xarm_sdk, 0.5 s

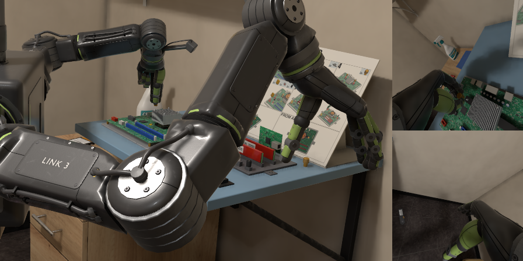R 538 -241 994, 0 0 -100, 100 0 0, 96, tips 15 -12 123, 21 106 124, 4 106 125, -13 107 122, -28 104 102. L 350 606 862, 0 0 -100, -7 -100 0, 6, tips 16 -35 124, 24 -57 126, 6 -54 125, -10 -43 56, -22 -42 51. Base. Camera 232 -997 1253, 14 95 -28, 99 -13 7
right.set_servo_cartesian([537.6, -240.9, 994.0, -179.9, 0.0, 90.0])
right.set_gripper_position(850)
right.move_thumb(15.0, -12.0, 123.1)
right.move_index(21.1, 105.6, 124.2)
right.move_middle(4.0, 106.3, 125.3)
right.move_ring(-12.5, 106.7, 121.6)
right.move_little(-28.1, 104.4, 102.2)
left.set_servo_cartesian([350.2, 606.2, 862.2, 179.9, -0.1, -3.8])
left.set_gripper_position(53)
left.move_thumb(15.5, -34.8, 124.2)
left.move_index(23.9, -57.3, 125.6)
left.move_middle(6.1, -54.4, 125.2)
left.move_ring(-10.1, -43.0, 56.0)
left.move_little(-22.0, -41.7, 51.1)
base.move(0.0, 0.0, 0.0)

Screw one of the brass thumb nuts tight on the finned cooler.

right.set_servo_cartesian([538.3, -240.7, 993.6, -179.9, 0.0, 90.0])
left.set_servo_cartesian([348.3, 605.4, 849.0, 179.4, 0.1, -1.4])
left.set_gripper_position(0)
left.move_thumb(16.6, -41.8, 122.2)
left.move_index(22.9, -51.8, 123.6)
left.move_middle(6.3, -52.3, 124.2)
left.move_ring(-10.2, -43.2, 55.8)
left.move_little(-21.3, -40.8, 51.8)
base.move(0.0, 0.1, 0.0)
